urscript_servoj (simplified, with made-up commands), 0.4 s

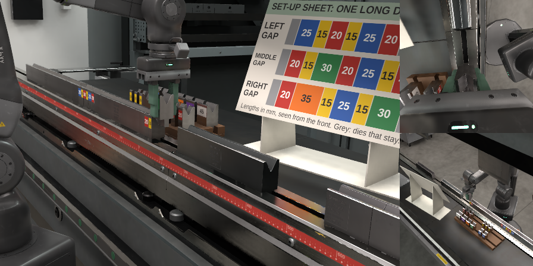R joints 31 9 92 0 79 85, 336 -242 95, 0 0 -100, -90 44 0, 36. Torso joints 349. Base. Camera -598 -863 339, 84 47 -25, 50 -87 3
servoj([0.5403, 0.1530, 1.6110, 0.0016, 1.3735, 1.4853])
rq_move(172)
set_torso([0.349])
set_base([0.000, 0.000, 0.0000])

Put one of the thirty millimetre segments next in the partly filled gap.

servoj([0.5381, 0.1756, 1.6692, 0.0008, 1.2917, 1.4870])
rq_move(254)
set_base([0.000, 0.000, -0.0001])
